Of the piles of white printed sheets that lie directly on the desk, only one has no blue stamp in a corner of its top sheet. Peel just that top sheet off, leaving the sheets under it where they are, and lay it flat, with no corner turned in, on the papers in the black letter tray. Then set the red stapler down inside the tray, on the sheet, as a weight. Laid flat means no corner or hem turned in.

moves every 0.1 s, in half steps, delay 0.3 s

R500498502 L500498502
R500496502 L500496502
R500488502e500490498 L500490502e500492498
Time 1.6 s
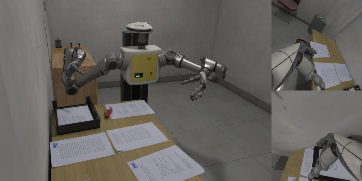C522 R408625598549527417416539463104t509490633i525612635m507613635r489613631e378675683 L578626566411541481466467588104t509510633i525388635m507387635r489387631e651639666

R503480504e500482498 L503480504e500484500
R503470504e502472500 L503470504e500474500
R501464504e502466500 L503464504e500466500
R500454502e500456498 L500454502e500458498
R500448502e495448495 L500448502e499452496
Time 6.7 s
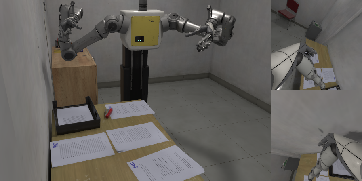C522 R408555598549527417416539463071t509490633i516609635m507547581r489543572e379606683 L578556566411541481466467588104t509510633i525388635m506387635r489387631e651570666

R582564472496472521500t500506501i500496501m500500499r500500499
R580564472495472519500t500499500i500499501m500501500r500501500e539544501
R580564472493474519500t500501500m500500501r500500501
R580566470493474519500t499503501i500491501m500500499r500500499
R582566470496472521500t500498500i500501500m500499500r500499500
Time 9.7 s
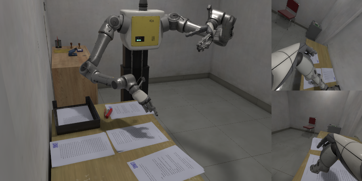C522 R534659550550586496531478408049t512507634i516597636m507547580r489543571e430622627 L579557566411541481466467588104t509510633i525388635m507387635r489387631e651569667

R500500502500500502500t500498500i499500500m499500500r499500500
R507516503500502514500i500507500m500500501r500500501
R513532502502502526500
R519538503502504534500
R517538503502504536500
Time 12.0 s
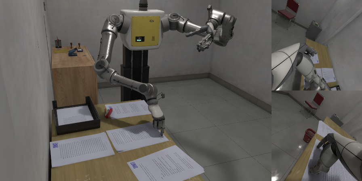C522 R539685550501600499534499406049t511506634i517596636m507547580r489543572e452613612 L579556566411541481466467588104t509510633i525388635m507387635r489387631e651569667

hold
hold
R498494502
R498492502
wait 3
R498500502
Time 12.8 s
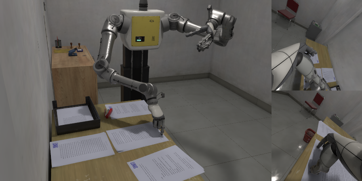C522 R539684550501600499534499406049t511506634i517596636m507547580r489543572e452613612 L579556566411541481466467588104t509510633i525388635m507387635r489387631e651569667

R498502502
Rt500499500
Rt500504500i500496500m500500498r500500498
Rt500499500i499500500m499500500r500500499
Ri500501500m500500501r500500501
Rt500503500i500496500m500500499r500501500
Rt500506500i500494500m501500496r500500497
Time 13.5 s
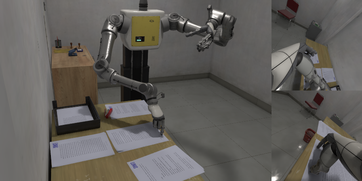C522 R539684550501600499534499406047t512508634i517594636m507547579r489543571e452613612 L579556566411541481466467588104t509510633i525388635m506387635r489387631e651569667

Rt500506500
R498498502t500499500i500501500m500500502r500499501
R497498505i500501500r500500503
Rt500499500i500501500
R497498505
R497498505
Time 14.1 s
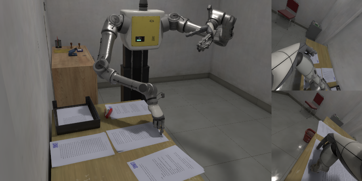C522 R539684551501600499534499406042t512510634i516590636m507547578r489543570e451613612 L579556566411541481466467588104t509510633i525388635m506387635r489387631e651569667

R497498505
R497498505
hold
hold
hold
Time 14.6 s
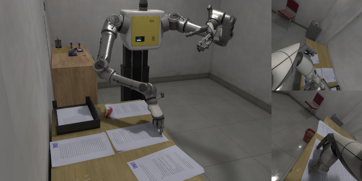C522 R538684551501600499534499406043t512510634i516591636m507547580r489544571e451614612 L579556566411541481466467588104t509510633i525388635m507387635r489387631e651569667

Ri500498500
R498498502t500502500i500497500
R499498504i500497500
R497498507
R497498507t500502500
R497498505
R497498505
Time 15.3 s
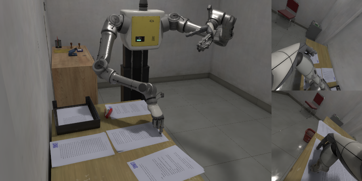C522 R538684552501600499534499406040t512511634i516588636m507547580r489544571e450614612 L579556566411541481466467588104t509510633i525388635m507387635r489387631e651569667

Rt500502500
Rt499499500i500498500
Rt500503499i501494499m500500498r500500498
Rt500500499i500500499m500500501r500499500
Ri500499500m500500501r500500501
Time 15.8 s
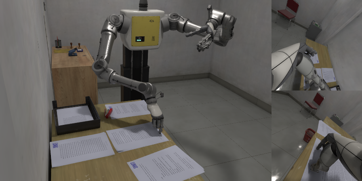C522 R538684553501600499534499406038t512513634i516587636m507547580r489544571e450614613 L579556566411541481466467588104t509510633i525388635m506387635r489387631e651569667

Rt500499500i500501500m500500501r500500501
R498498502
Rt500505500i500496500m500500498r500500499
R497498505t500501500i499499500m500500499r500500499
R497498505t501503500i500499500m500500501r500500501
R497498507i500498500m500500501r500500501
R497498507t500505500i501494500m500500498r500500498
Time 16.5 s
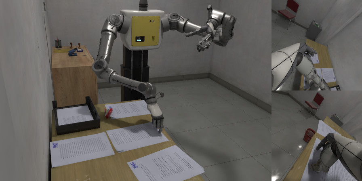C522 R538684553501600499534499406035t513514634i517584635m507547580r489543571e450614613 L579556566411541481466467588104t509510633i525388635m507387635r489387631e651569667

R497498505t500501500i500501500m500499500r500500499
Rt500501500i500502500m500500501
R498498502r500500501
Rr500500501
hold
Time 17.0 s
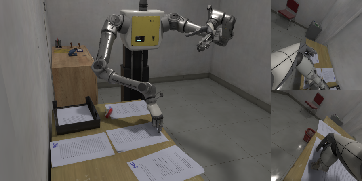C522 R537684554501600499534499406028t513519634i517579635m507547579r489543570e449614613 L579556566411541481466467588104t509510633i525388635m506387635r489387631e651569667

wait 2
R498498502t500505500i500495500m500500498r500500499
R497498505t500501500i500499500m500500499r500500501
Rt501503500i500497500m500500501r500500501
R497498505t500503500i500497500m500500501r500500499
R497498505t500500501i500499500r500500499
R497498505t500500501
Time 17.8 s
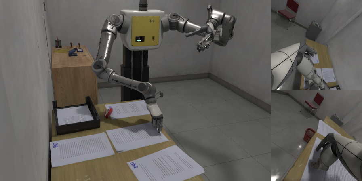C522 R537684554501600499534499406026t514521634i517579635m507547579r489543571e448614613 L579556566411541481466467588104t509510633i525388635m506387635r489387631e651569667

R497498505r500500501
Rt500501500
hold
hold
Rt500502499i499498500
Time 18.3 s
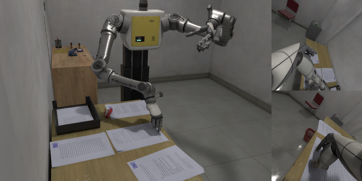C522 R537684555501600499534499406024t514522635i517579635m507547580r489543571e448614613 L579556566411541481466467588104t509510633i525388635m506387635r489387631e651569667

Rt501506499i500497500m500500499r500500499
R498498502t500502500i500499500m499500500r500500499
Ri500499500m500500501
Rt500504499i500495499m500500498r500500498
R497500505t500501500i499497500m501500500r500500501
R497500507t500503500i500498500r500500501
R497498507t500504500i500497500m500500498r500501498
R497496505t500499500i500499500m499500501r500500501
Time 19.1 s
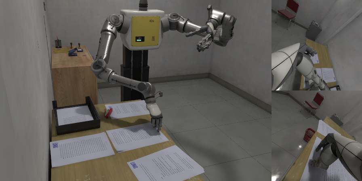C522 R536684555501600499534499406019t515526634i517576635m507547580r489543570e448614613 L579556566411541481466467588104t509510633i525388635m506387635r489387631e651569667

R497498505i500501500r500500501
hold
hold
hold
R500498498t500497500i500502500
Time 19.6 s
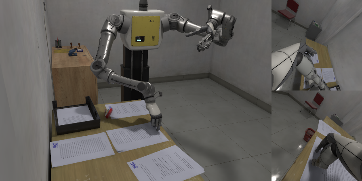C522 R536685556501600499534499406017t515527634i517574635m506546580r489544571e447615614 L579556566411541481466467588104t509510633i525388635m506387635r489387631e651569667

R501496494
R503496493t499494500i499505500
R503496493t500498500i500502500
R503498493t499496500i499504500
R503498491t499494500i500507500
R503498491t499491500i500510500
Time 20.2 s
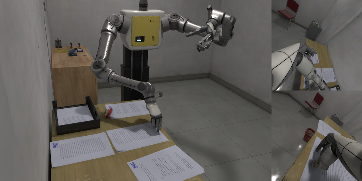C522 R536684554501600499534499406024t514523634i516578635m506547580r489544571e448614613 L579556566411541481466467588104t509510633i525388635m507387635r489387631e651569667

R502498489t498490500i500511500
R501498492t498490500i500510500
R501498494
R503500493
R503500493
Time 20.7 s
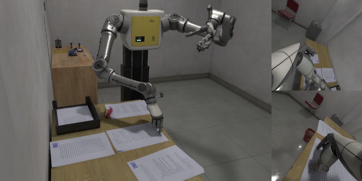C522 R537684552501600499534499406040t512512634i516591635m506547580r489544571e450613612 L579556566411541481466467588104t509510633i525388635m507387635r489387631e651569667

hold
R498500500
R498500502
hold
hold
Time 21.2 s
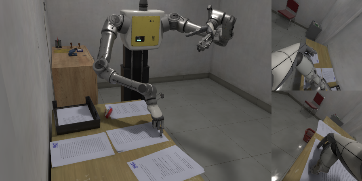C522 R538685550501600499534499406048t511507634i516595635m506547580r489544571e451613611 L579556566411541481466467588104t509510633i525388635m507387635r489387631e651569667

R498500502
hold
R498500502
hold
hold
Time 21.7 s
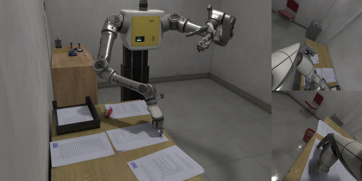C522 R538685550501600499534499406048t511507634i516595635m506547580r489544571e451613612 L579556566411541481466467588104t509510633i525388635m506387635r489387631e651569667

R498502502
hold
R498502502
hold
hold
R498500502
R498498502
Rt500499500
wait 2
Rt500502500i500498500
Rt500503500i500495500m500500499r500500499
Rt500501500i500498500m500501500r500499500
Rt500502500i500498500r500499500
R498500502t500506500i500495500m500500498r500500498
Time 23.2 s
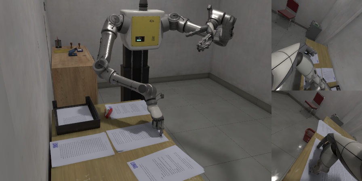C522 R538685550501600499534499406046t512507634i516593635m506547580r489544571e451613611 L579556566411541481466467588104t509510633i525388635m507387635r489387631e651569667

R497500505t500502500i500499500m501500500r500501500
Rt500502500i500497500
R497500505t500501500i500502500m500500501
R497500505
R497500505
hold
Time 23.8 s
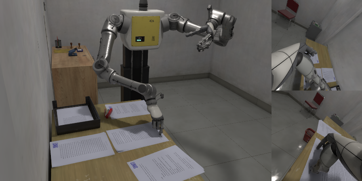C522 R538685551501600499534499406042t512510634i516589635m507547580r489544571e451613612 L579556566411541481466467588104t509510633i525388635m506387635r489387631e651569667

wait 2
Rt500501500i500498500
R496500503t500502500i500496500
R497500505t500499500i500499500
R497500507t500502500i500498500
R495500507i500497500
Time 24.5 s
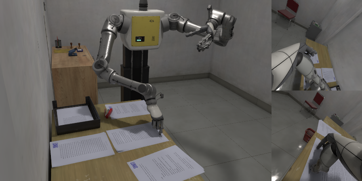C522 R537685551501600499534499406040t512512634i516590635m507547580r489544571e450613612 L579556566411541481466467588104t509510633i525388635m507387635r489387631e651569667

Rt500504500i500494500m500500497r500500497
R497500505t500504500i500494500
Rt500499500i500502500m500500501r500500501
Rt500499500
Rt500498500
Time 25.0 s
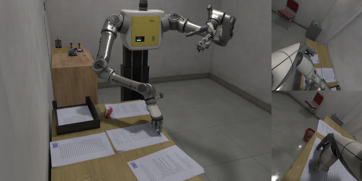C522 R537685552501600499534499406034t513515634i516584635m507547578r489544569e449613612 L579556566411541481466467588104t509510633i525388635m507387635r489387631e651569667

hold
Rt500498500
Rt500500501i500498500
Rt500503500i500496500m500500499r500500499
R498500502500500502500t500506500i500494500m500500497r500500497
R496500503i500495500m500500496r500500497
R497500505t500506500i500496500r500500497
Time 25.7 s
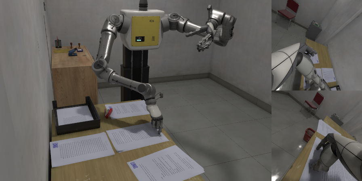C522 R537685552501600499534499406034t513516634i516585635m507547580r489544571e449613612 L579556566411541481466467588104t509510633i525388635m507387635r489387631e651569667

R497500505t500506499i500496499m500500497r500500497
R495500505t500503500i500498500m500500497
Rm500500499
R496500503t500499500i500501500m500500502r500500502
Rt500500501i500499500m500500503r500500503
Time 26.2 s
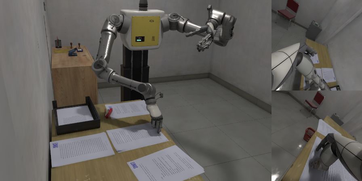C522 R536685553500600500534500406025t514522634i516579635m507547575r489544566e449613612 L579556566411541481466467588104t509510633i525388635m506387635r489387631e651569667

Rm500500503
Rm500500502r500500502
Rt500501500i500498500
Rm500500501
Rt500503499i500496499
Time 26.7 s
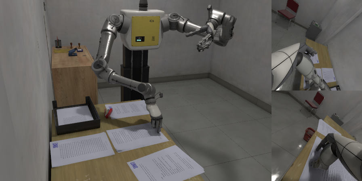C522 R536685553500600500534500406024t514523635i516580635m507547577r489544569e449613612 L579556566411541481466467588104t509510633i525388635m507387635r489387631e651569667

Rt501507499i501492499m500500499r500500499
Rt501512498i501488498m500500497r500500497
Rt501511498m500500497
Rt501510498i501492498m500500497r500500497
Rt500507499i500494499m500500497r500500497
R498498502t499505499m500500497
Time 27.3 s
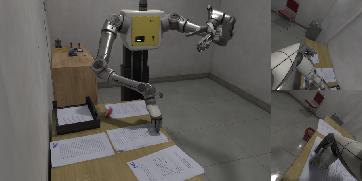C522 R536685553500600500534500406012t515530633i517570634m507547576r489544568e449613612 L579556566411541481466467588104t509510633i525388635m506387635r489387631e651569667

R499498504t499504499i500496499m500500497r500501497e503508506
Rt500504499i501495499m500500497r500501497e503508506
R499498504t500504499m500501497
Rt499504500r500501498
R499498504498500498500t499504500i500497500m500501498
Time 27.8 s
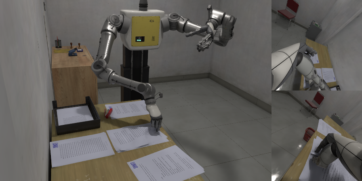C522 R536686554500600500534500406001t517538632i517564633m507547571r489545563e448614613 L579557566411541481466467588104t509510633i525388635m506387635r489387631e651569667

Rt499504499m500501499r500501499
Rt499504499i500495499
R496500503t500505499i501494499
Rt500504499
R497500505t500505499
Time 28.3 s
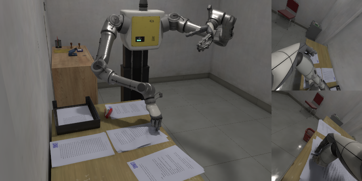C522 R536685554501600498534498406000t517541632i518562634m507548568r489546561e448615613 L579556566411541481466467588104t509510633i525388635m507387635r489387631e651569667

R497500505t500505499i501494498
R497500505498500498500t500505499
Rt500505499i501493498
Rt500505498
R498500502t500505498
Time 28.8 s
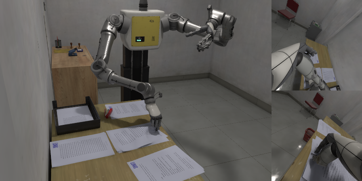C522 R536685554501600498534498406000t517542633i518561634m507549567r489546560e447615614 L579556566411541481466467588104t509510633i525388635m506387635r489387631e651569667

Rt500506499
R498498502t500505499i501493498
R498496502t500505499
R498490502t500506498i501492497
R500480502t500506498i501491497
R500464502t500506498
R500452502t500506498
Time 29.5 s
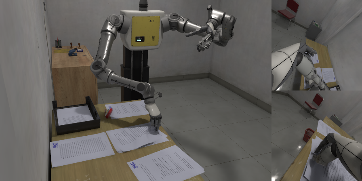C522 R535685555501600497534497406000t517543633i518561634m507549568r489546560e446615614 L579556566411541481466467588104t509510633i525388635m507387635r489387631e651569667

R498440502t500506498
R498432500t500506498
R500426500t500506498e495474483
R500432502t500506498e497478484
R498456502t500506498e502486489
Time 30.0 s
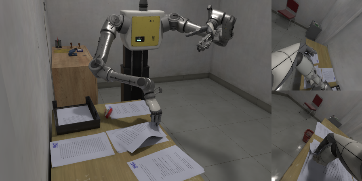C522 R535676555501600497534497406000t517543633i518559634m507549568r489546560e444612612 L579556566411541481466467588104t509510633i525388635m507387635r489387631e651569667

Rt500506498
R498496502t500506498
Rt500506498
Rt500506498
Rt500506498
